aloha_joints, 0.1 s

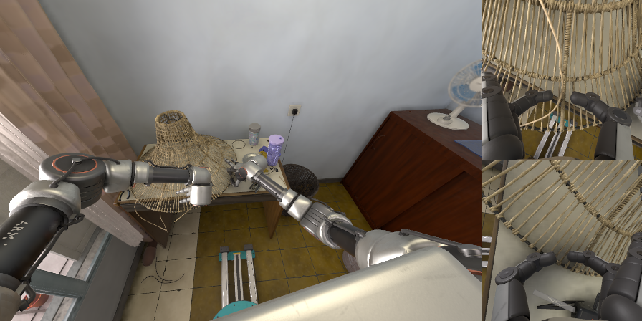R joints 32 14 -39 74 43 -54 23, 708 -103 26, 43 50 -76, 88 -5 47, 16, tips 0 -18 129, 23 102 130, 0 16 131, -23 102 130. L joints 81 8 -121 81 -145 65 27, 645 71 63, 68 12 -72, 24 -97 6, 25, tips 0 22 129, 23 -100 132, 0 -20 131, -23 -102 129. Torso joints 767. Base. Head -14 45. Camera 129 -19 740, 69 -17 -71, -24 -97 0
[1.418, 0.144, -2.105, 1.409, -2.523, 1.129, 0.468, 0.20, 0.000, 0.022, 0.129, 0.023, -0.100, 0.132, 0.000, -0.020, 0.131, -0.023, -0.102, 0.129, 0.561, 0.237, -0.689, 1.298, 0.754, -0.944, 0.402, 0.13, 0.000, -0.018, 0.129, 0.023, 0.102, 0.130, 0.000, 0.016, 0.131, -0.023, 0.102, 0.130, 0.767, 0.000, 0.000, 0.000, -0.244, 0.784]

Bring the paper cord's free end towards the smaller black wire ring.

[1.407, 0.141, -2.106, 1.385, -2.527, 1.114, 0.461, 0.20, 0.000, 0.023, 0.129, 0.023, -0.103, 0.129, 0.000, -0.021, 0.131, -0.023, -0.102, 0.129, 0.561, 0.231, -0.692, 1.287, 0.751, -0.936, 0.400, 0.12, 0.000, -0.018, 0.130, 0.023, 0.102, 0.130, 0.000, 0.016, 0.131, -0.023, 0.102, 0.130, 0.768, 0.000, 0.000, 0.000, -0.243, 0.784]
